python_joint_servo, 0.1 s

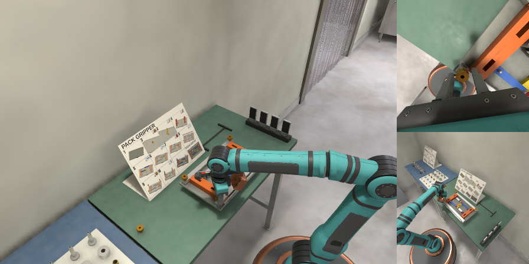R joints -25 -16 116 0 81 154, 446 177 105, 0 0 -100, 77 -64 0, 40. Base. Camera -21 850 1130, 50 -59 -63, -77 -63 -2
arm.servo_j([-0.431, -0.288, 2.019, -0.001, 1.414, 2.693])
arm.gripper.move(0.040)
base.move(0.000, 0.000, 0.000)

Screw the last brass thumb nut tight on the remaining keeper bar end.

arm.servo_j([-0.432, -0.290, 1.997, 0.002, 1.431, 2.667])
